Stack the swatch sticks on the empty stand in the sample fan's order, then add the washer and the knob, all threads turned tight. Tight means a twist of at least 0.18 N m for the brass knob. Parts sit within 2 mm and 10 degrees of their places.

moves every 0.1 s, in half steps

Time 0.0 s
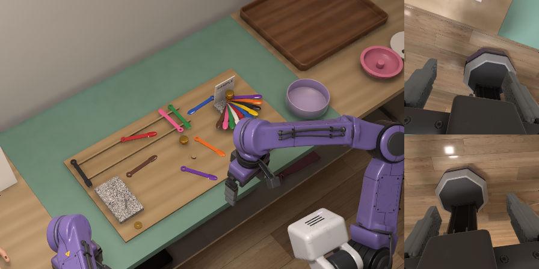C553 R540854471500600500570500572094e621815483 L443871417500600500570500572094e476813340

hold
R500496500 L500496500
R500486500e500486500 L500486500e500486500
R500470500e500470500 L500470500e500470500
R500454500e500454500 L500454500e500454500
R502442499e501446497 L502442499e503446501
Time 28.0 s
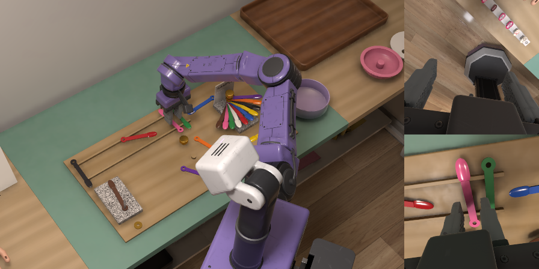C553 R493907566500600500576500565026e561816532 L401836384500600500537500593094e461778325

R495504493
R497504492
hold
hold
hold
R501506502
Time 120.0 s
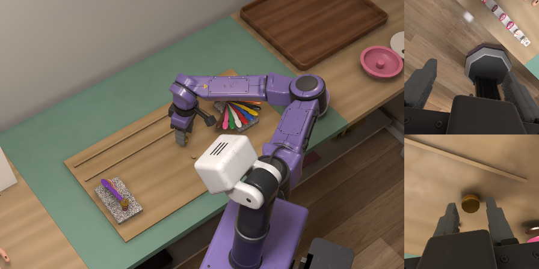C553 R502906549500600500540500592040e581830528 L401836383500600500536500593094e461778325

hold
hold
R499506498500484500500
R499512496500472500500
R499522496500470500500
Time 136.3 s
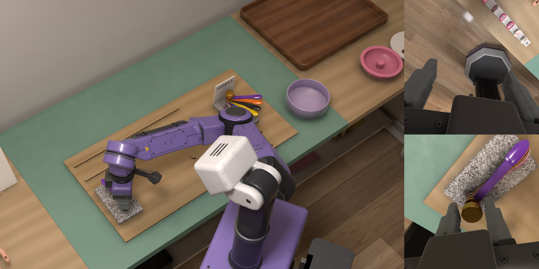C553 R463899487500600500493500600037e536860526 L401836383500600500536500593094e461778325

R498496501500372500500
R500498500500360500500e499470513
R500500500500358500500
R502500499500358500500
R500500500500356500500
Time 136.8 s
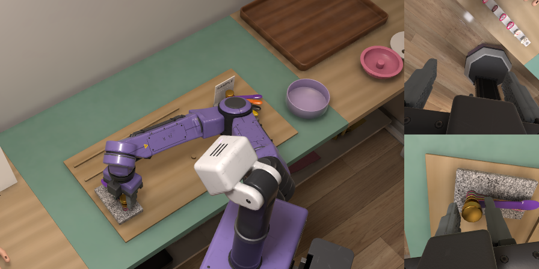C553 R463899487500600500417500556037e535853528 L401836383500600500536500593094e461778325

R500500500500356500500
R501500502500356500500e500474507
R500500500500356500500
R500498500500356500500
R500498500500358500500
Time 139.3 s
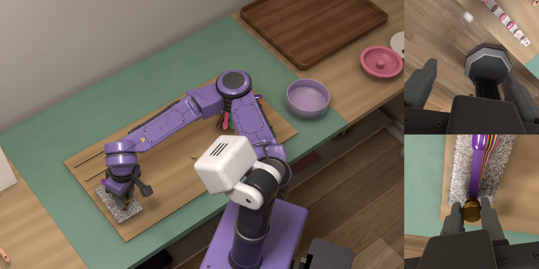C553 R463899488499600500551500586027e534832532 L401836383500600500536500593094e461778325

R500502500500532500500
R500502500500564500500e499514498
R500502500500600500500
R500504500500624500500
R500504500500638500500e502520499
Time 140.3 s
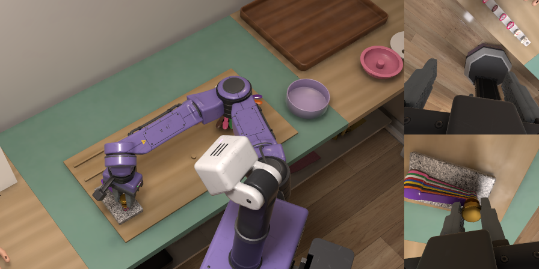C553 R463899488500600501590500456027e534838531 L401836383500600500536500593094e461778325

R500504500498646501500e506526498
R500504500498644501500
R500504500500644500500
R500504500500644500500
R500504500500644500500e502526496
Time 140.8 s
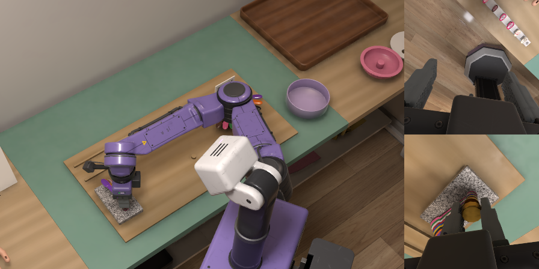C553 R463899488500600500503500400027e534842531 L401836383500600500536500593094e461778325

R500504500500644500500
R500504500500644500500
R500504500500646500500e504528495
R500504500500646500500
R500504500500646500500
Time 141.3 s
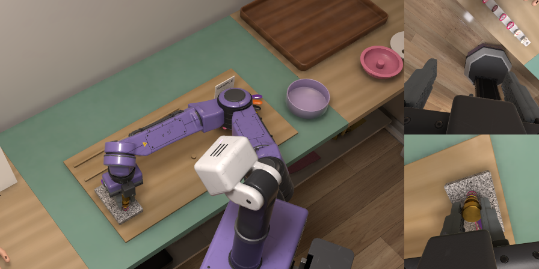C553 R463899487500600500413500452027e535848530 L401836383500600500536500593094e461778325

R500504500500644500500e504532492
R500504500500644500500
R500504500500644500500
R500504500500644500500
R500504500500644500500e506536488
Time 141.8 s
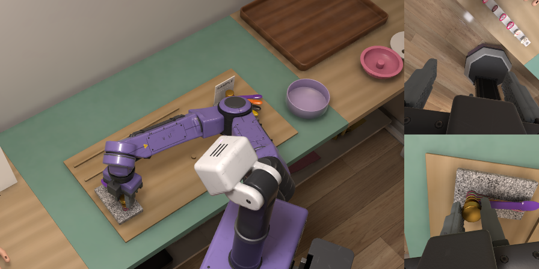C553 R463899487500600500417500555027e535854528 L401836383500600500536500593094e461778325

R500504500501642502500
R500504500501628502500
R500504500501606502500
R500504500500568500500
hold
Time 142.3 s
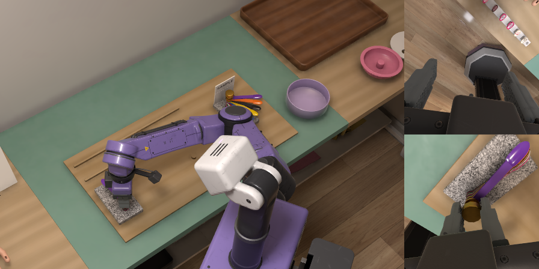C553 R463899488500600500500500600027e536860526 L401836383500600500536500593094e461778325

R500504500500510500500
hold
hold
R500502500500498500510
hold
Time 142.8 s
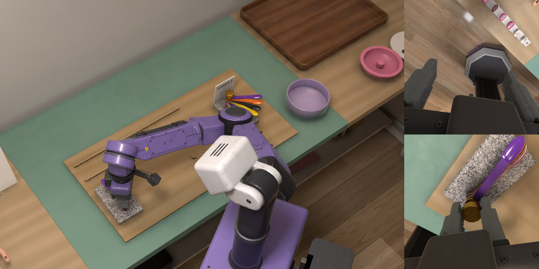C553 R463899488500600500505500600027e536860525 L401836383500600500536500593094e461778325

R500502500
hold
R502500499500492500500
R502498499500452500500
R500496500500406500500
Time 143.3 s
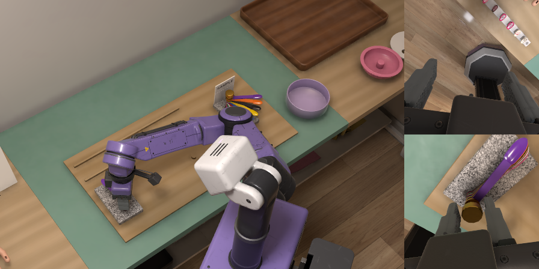C553 R463899487500600500497500600037e536860526 L401836383500600500536500593094e461778325

R500496500500372500500
R500498500500360500500e499470513
R500500500500358500500
R500500500500356500500
R500498500500356500500
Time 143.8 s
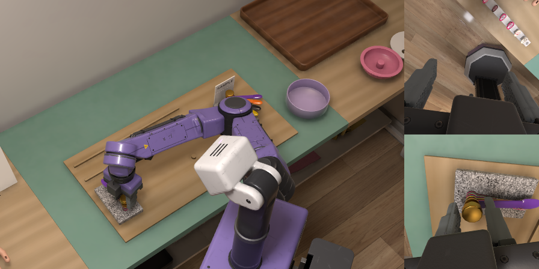C553 R463899487500600500413500550037e535853528 L401836383500600500536500593094e461778325

R500498500500356500500
R501498502500358500500e499476506
R500500500500358500500
R500500500500356500500
R500500500500356500500
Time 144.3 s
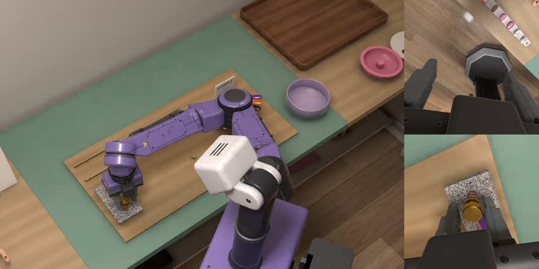C553 R463899487500600500416500446037e535847530 L401836383500600500536500593094e461778325

R501500502500356500500
R500500500500358500500e498480504
R500500500500358500500
R500498500500356500500
R500498500500356500500
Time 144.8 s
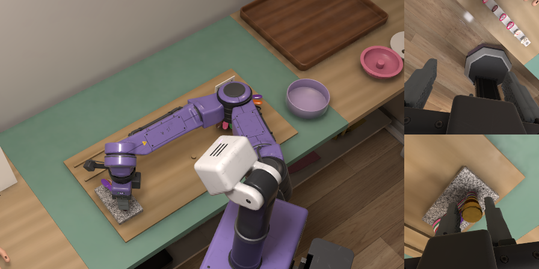C553 R463899487500600500497500400037e535842531 L401836383500600500536500593094e461778325

R500500500499356498500e499482503
R500500500500356500500
R500500500500356500500
R500500500500356500500
R500500500500356500500e498484501
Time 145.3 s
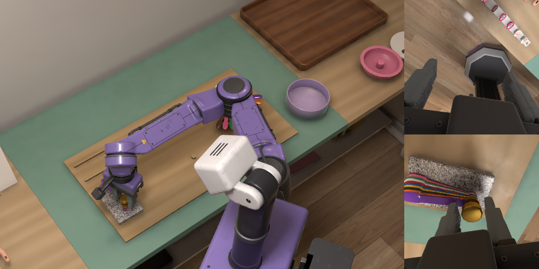C553 R463899487500600500592500461037e534837531 L401836383500600500536500593094e461778325

R500500500500358500500
R500500500500358500500
R500498500500356500500
R500498500500362500500e497486499
R500498500502392499500
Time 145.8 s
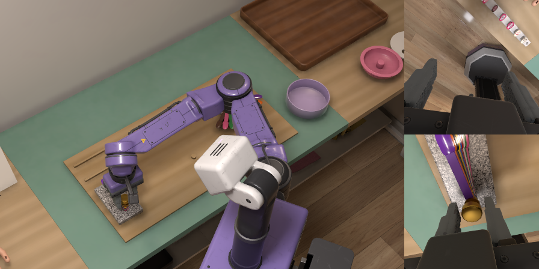C553 R463899487499600500578501563037e534833532 L401836383500600500536500593094e461778325

R500500500502430499464
R500500500500466500500
R500500500500486500500
hold
R500500500500504500500
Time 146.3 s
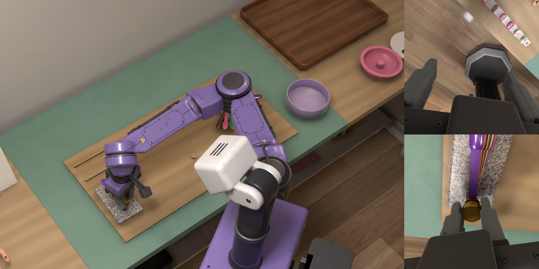C553 R463899487500600500554500584026e533832532 L401836383500600500536500593094e461778325

R500502500500532500500
R500504500500564500500
R500504500500600500500
R500504500500624500500e503518501
R500504500500638500500
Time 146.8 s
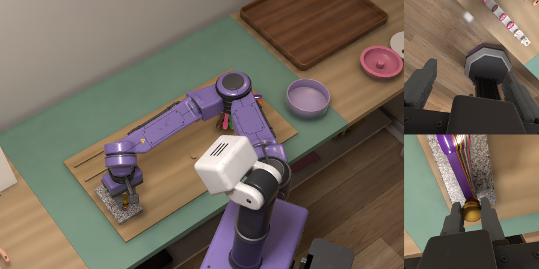C553 R463899487500600500583500556026e533833532 L401836383500600500536500593094e461778325

R500504500500644500500
R500504500498644501500e503526498
R500504500498646501500
R500504500500646500500
R500504500500646500500
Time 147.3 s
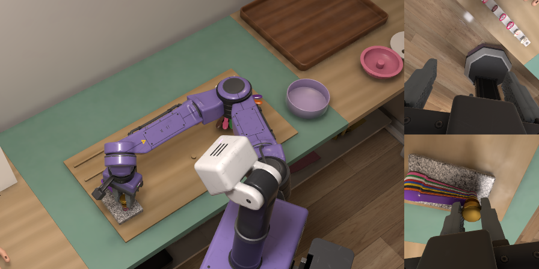C553 R463899487500600500583500444026e534838531 L401836383500600500536500593094e461778325

R500504500500644500500e503524498
R500504500500644500500
R500504500500644500500
R500504500500646500500
R500504500500646500500e505526497
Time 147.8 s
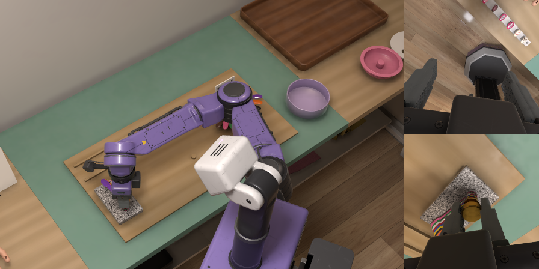C553 R463899488500600500490500401026e535842531 L401836383500600500536500593094e461778325

R500504500500646500500
R500504500500644500500
R500504500500644500500
R500504500500644500500e503530493
R500504500500646500500
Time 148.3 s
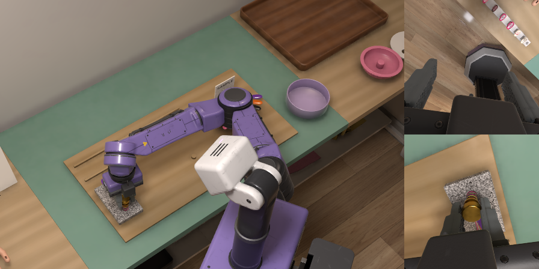C553 R463899488500600500407500463026e535847530 L401836383500600500536500593094e461778325

R500504500500646500500
R500504500500646500500
R500504500500644500500e502534489
R500504500500644500500
R500504500500644500500
